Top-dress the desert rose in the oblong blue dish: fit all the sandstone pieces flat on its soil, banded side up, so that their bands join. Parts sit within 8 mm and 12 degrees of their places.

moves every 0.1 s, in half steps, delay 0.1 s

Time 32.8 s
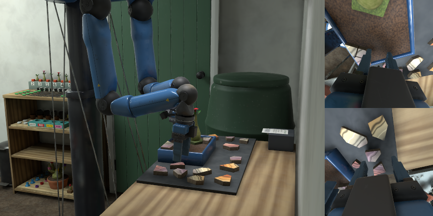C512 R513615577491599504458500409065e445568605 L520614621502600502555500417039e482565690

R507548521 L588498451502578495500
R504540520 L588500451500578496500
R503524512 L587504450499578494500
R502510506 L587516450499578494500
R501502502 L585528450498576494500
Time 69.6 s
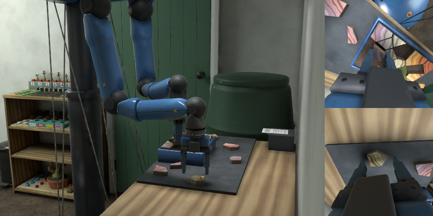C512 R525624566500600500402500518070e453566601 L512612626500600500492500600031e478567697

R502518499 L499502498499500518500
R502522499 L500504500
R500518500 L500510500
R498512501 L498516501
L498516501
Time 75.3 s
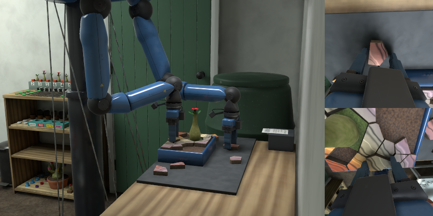C512 R508616642500600500479500402058e436568609 L572630660500600500448500414060e501562696

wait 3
R500500500500500500510 L500500500500500500460
R500500500500500500505 L500500500500500500460
L500500500500500500460
hold
L500498500500500500460
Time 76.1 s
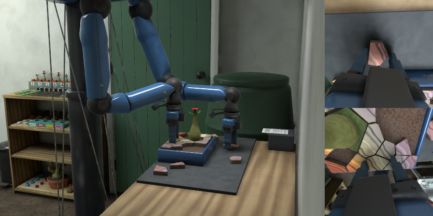C512 R508617642500600500479500402067e436568609 L572630660500600500448500414051e501562696

L500498500500500500490
R498492494 L497496499500502500490
R494482487500502500500 L497492497500504500490
R487470464500508500500 L492478492500514500500
R479460431500514500500 L485462485500530500500
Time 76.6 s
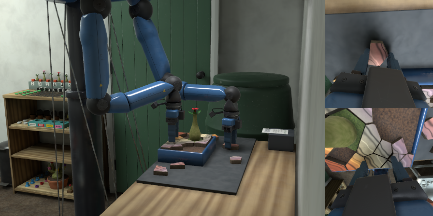C512 R507614640500600500478500402063e435568608 L572629659500600500446500416048e501562696

R471466402500518500503 L474450474500548500500
R464486387500520500500 L465442463500564500500
R461512379500522500500 L460444456500576500500
R462538377498524501500 L461450454500582500500
R465556382497522499500 L461462454500584500500
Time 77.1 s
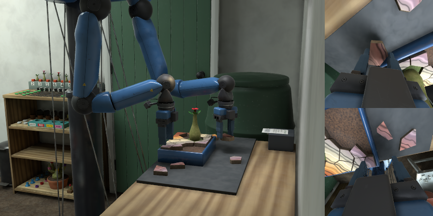C512 R499611611500600501460501408066e422567608 L563615650500600500409500459048e497563694

R469564393497520499500 L461478454500584500500
R475554417498516501500 L461492454500584500500
R485534450498510501500 L460498452500584500500
R492516477 L460498452500584500500
R497506493 L461498454500584500500
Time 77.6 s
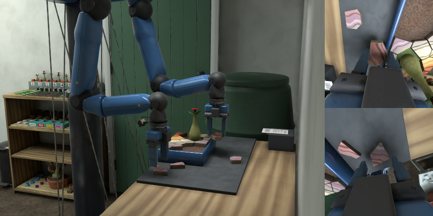C512 R492624590500600501447501415066e417566616 L552611637500600500407500537048e494563691

L457498455500584500500
L455500456500584500500
L456500458500584500500
L452498460500584500500
L452498464500582500500
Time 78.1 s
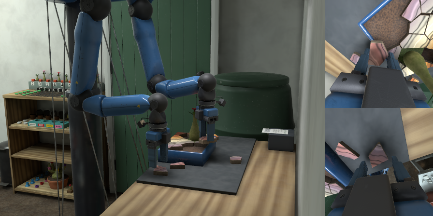C512 R492624589500600500447500415066e417566616 L540611625500600500464500593048e491563687

L452500469500580500500
R500500500 L456500473498570501500
L463498481498554501500
L476502489500536500500
L487508495501520502500
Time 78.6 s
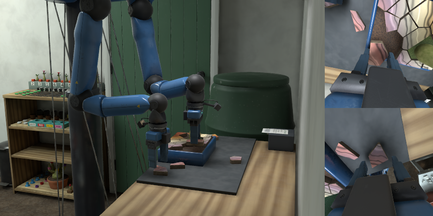C512 R492624589500600500447500415066e417566616 L528611617501600500527500596048e487563685

L495508498501508502500
hold
L500500500
hold
hold
R500506500 L503504501
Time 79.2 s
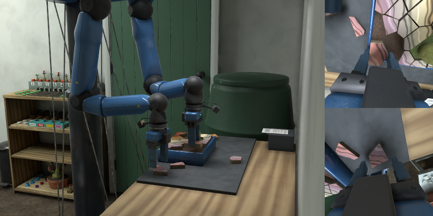C512 R492624589500600500447500415066e417566616 L527613617500600500532500595048e487563685

R502514499 L503510501
R502520499 L503514501
R500522500 L500516500
R498516501 L500516500
R498508501 L500514500
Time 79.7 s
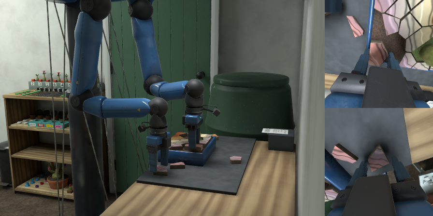C512 R492629589500600500447500415066e417566616 L528616617500600500532500595048e487563685

L501508497
R500500500 L501504497
L501504497
L501504497
hold
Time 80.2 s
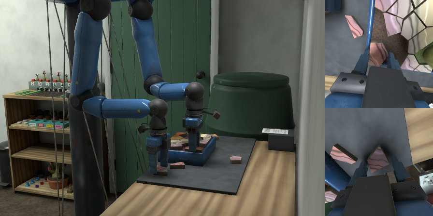C512 R492630589500600500447500415066e417566616 L528619616500600500532500595048e487563685

hold
R500500500498500501460 L500500500499500498510
R500500500498500501460 L500500500499500498506
R500500500500500500460
R500500500500500500460
R500500500500500500490
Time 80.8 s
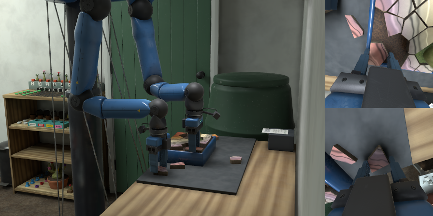C512 R492630589500600500447500415053e417566616 L528619616500600500532500595048e487563685

R500500500500500500490
R500498500500500500490 L500498500
R501494502500496500500 L500492500500498500500
R504486505500492500500 L503486501500494500500
R513470510500478500500 L508480503500486500500
R520454515500460500500 L514476507500478500500
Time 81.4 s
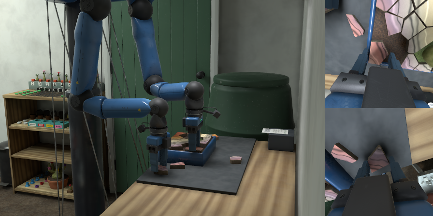C512 R493628589500600500450499414053e417566615 L528617616501600500530500595054e487563685

R528444525502442499500 L523484512500462500500
R538442532502428499500 L529496518501446502504
R541448535500420500500 L536500524501432502500
R542458536500416500500 L543500529500420500500
R544472538500414500500 L546500537500412500500
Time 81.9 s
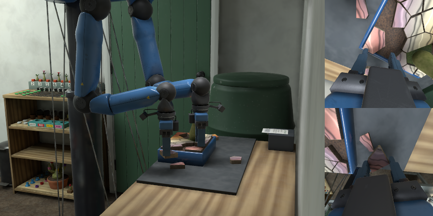C512 R501614596500600500506500400053e423567611 L535614620500600500488500599058e489563685

R544486538500414500500 L546500541500406500500
R542496536500414500500 L543500545500402500500
R542498536500414500500 L541500545500402500500
R544498536500414500500 L539498546500402500500
R544500536500414500500 L538498549502402499500
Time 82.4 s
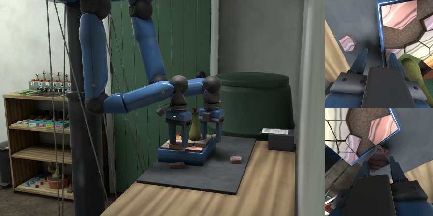C512 R514610608500600499582500443053e437568609 L549614632500600499410500544058e493563690

R542500536502414499500 L535500552502402499500
R542498536502414499500 L532500554500402500500
R542498536500414500500 L528500555500402500500
R542498536500414500500 L526500556500402500500
R541498535500416500500 L524498557500404500500
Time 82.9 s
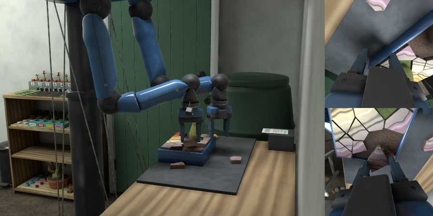C512 R526611618500600500597500523053e450567610 L558614647500600500412500453058e494564695

R538498534500422500500 L523498558500404500500
R531500526500438500500 L519500559502402499500
R523500518502454499500 L516500558502402499500
R514504512502470499500 L513500560500402500500
R505508507500486500500 L511500561500404500500
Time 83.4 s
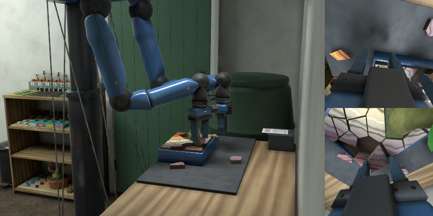C512 R535611625500600500570500572053e457566612 L563614662500600500476500403058e493565699

R501506502 L507500562500402500500
L505498561500402500500
L500498561500402500500
L494500561500404500500
L490500559500408500500
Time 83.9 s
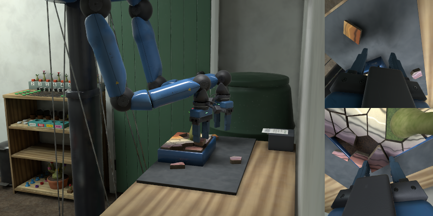C512 R535612625500600500565500576053e458566612 L564614681500600499571499430058e488566706

L485504552500416500500
L481514541500428500500
L476526530503440501500
L479538518503456501500
L485542511500470500500
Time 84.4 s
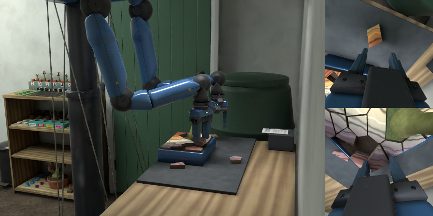C512 R535612625500600500565500576053e458566612 L560617692500600500599500488058e482568708

L492532506500484500500
L494518502500494500500
L500506500
hold
L500500500500500500500
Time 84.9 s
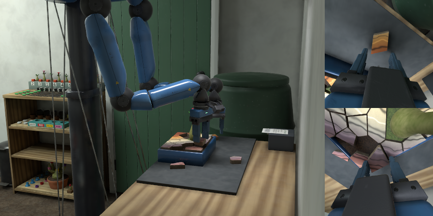C512 R535612625500600500565500576053e458566612 L558624693500600500600500503058e480568709

hold
R500500500
R501504502 L499506498
R503506501500498500500 L499514498
R502508499 L500518500500498500500
R500510500 L500520500
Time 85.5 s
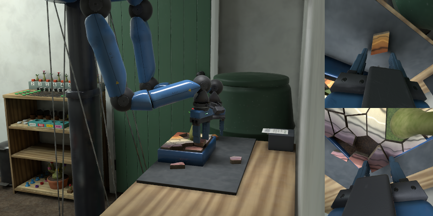C512 R536613626500600500564500576053e458566612 L558627693500600500600500503058e480568709

R498512501 L500516500
R500512500 L500510500
R500510500
R500508500
R500506500
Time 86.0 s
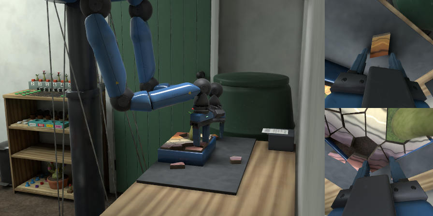C512 R536617626500600500564500576053e457566612 L558630693500600500600500504058e480568709

hold
hold
R501498502
hold
hold
R500500500500500500510 L500500500500500500460
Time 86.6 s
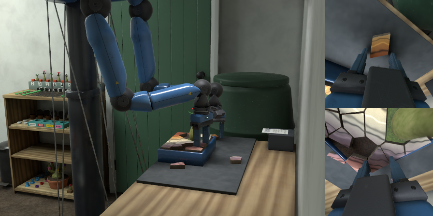C512 R536617626500600500564500576053e458566612 L558630693500600500600500504058e480568709

R500500500500500500506 L500500500500500500460
L500498500500500500460
hold
hold
L500500500500500500460
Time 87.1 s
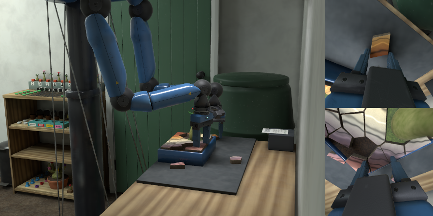C512 R536617626500600500564500576059e458566612 L558630693500600500600500504045e480568709

L500500500500500500490
L500500500500500500490
R499498498500502500500 L498500501500502500490
R494492496500504500500 L497494499500504500500
R486482488500510500511 L495488498500508500500
R467468469500526500500 L489472494500522500500
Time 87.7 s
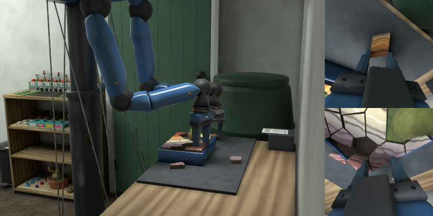C512 R535615625500600500568500574059e456566612 L557629693500600500600500501044e479568709

R444460450500542500500 L480454489500538500500
R427468436500554500500 L468444486500556500500
R419484428500560500500 L458442483500570500500
R422500431500558500500 L455448482500578500500
R434516441500550500500 L452456486500582500500
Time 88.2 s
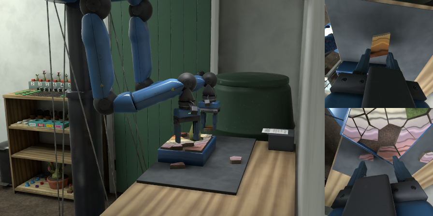C512 R518609609500600500593500538070e442568609 L550616690501600500589499454044e474568710

R457536462498534501500 L453472487500584500500
R478552479498518501500 L453486487501584502500
R492556491 L453496487501584502500
R497552497 L455500487500584500500
R500536500 L454500483500584500500
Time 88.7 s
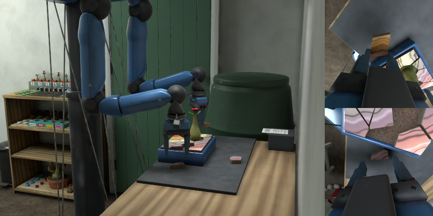C512 R510621602500600500599500517070e430568609 L537611686500600500528500404044e464568713

R500518500500500500500 L455500480500584500500
L457500475500584500500
R500500500 L460500472500584500500
L466498467500584500500
L471498462500584500500
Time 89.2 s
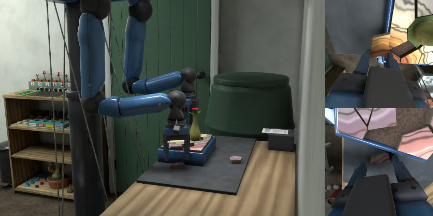C512 R510624602500600500599500517070e430568609 L525611679501600500449500414044e457567719

L476500460501580502500
L481500460501574502500
L487500464498562501500
L493500473498546501500
L496504485500528500500
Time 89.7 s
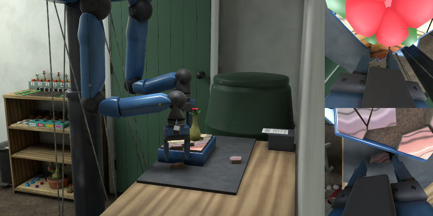C512 R510624602500600500599500517070e430568609 L519611669500600500406500465044e460567720

L499508494500512500500
L499508498498504501500
L500502500
hold
hold
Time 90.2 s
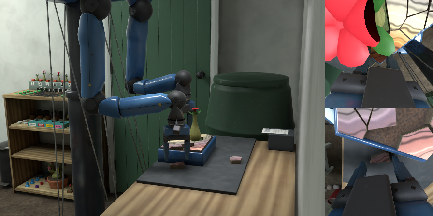C512 R510624602500600500599500517070e430568609 L519612667500600500403499474044e461567720

R500506500 L500502500
R502514499 L499506503
R502520499 L499510503
R500522500 L500510500
R500516500 L500512500
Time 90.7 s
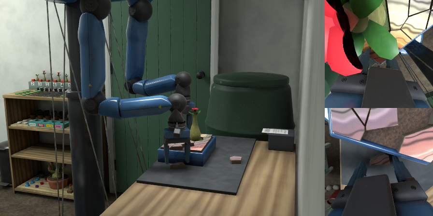C512 R510628602500600500599500517070e430568609 L519614668500600500403499474044e460567721

R500510500 L500512500
L500510500
L500508500
hold
hold
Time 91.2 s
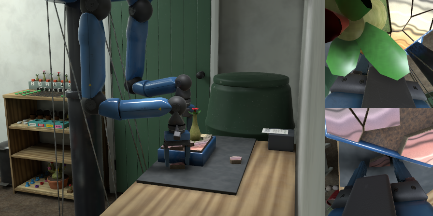C512 R510630602500600500599500517070e430568609 L519617668500600500403499474044e460567721

hold
R500500500500500500460 L500500500502500499510
R500500500500500500460 L500500500502500499507
R500500500500500500460
R500500500500500500460
R500500500500500500490
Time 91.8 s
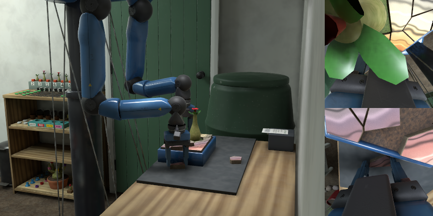C512 R510630602500600500599500517057e430568609 L519617668500600500403500474054e460567721

R500500500500500500490
R500494500500500500490 L500494500
R498484501 L498484501
R498462501 L502482504500498500500
R500432500 L508490508500496500500
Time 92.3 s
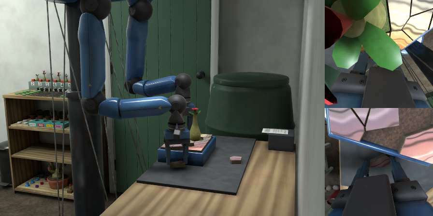C512 R510626602500600500599500517057e430568609 L519615668500600500404500474051e460567721

R498420512500508500500 L529496518500486500511
R496432530500518500500 L559498531500472500500
R494454553501530502500 L587498530500462500500
R498480572501544502500 L611500515500454500500
R508498569500542500500 L622500491500450500500
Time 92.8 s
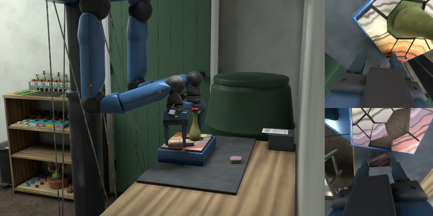C512 R509611610500600500600500499057e430568609 L534614674500600500412500452062e465568715

R516510543500528500500 L621498463499448498500
R514510518503514501500 L610498437501448497500
R507504506 L595498418502448499500
L577498400500450500500
L558498388499450498500
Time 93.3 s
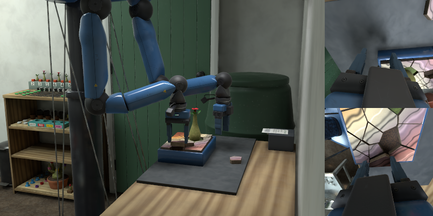C512 R512612619500600500598500480057e434568608 L565614659499600500446500416062e493565699

R497500499 L539506379499448498500
L519518372499448498500
R500500500 L503532379499452498500
L489542394497458499500
L485538419497468499500
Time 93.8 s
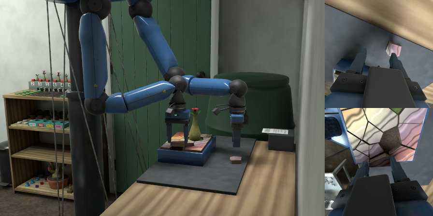C512 R511612618500600500598500480057e434568608 L572621624500600501495500400062e512551676

L488524453499482498500
L491512480499492498500
L496506495498498501500
hold
hold
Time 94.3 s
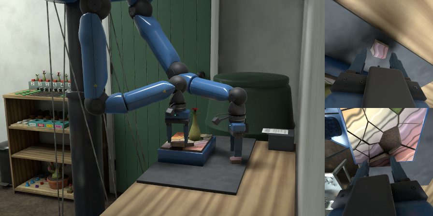C512 R511612618500600500598500480057e434568608 L570624617500600500504500400062e513547671

hold
R499504498500502500500 L499506498
R498508496 L499514498
R499510498 L500520500
R500510500 L499522503
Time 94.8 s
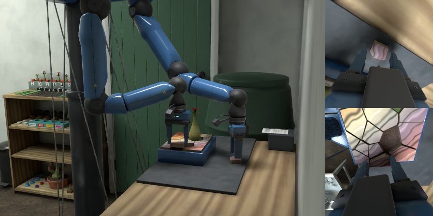C512 R511613618500600500598500480057e433568608 L570627617500600500503500400062e514547670

R500510500499500498500 L500516500
R500512500 L500508500
R500512500 L500502500
R500510500
L500500500
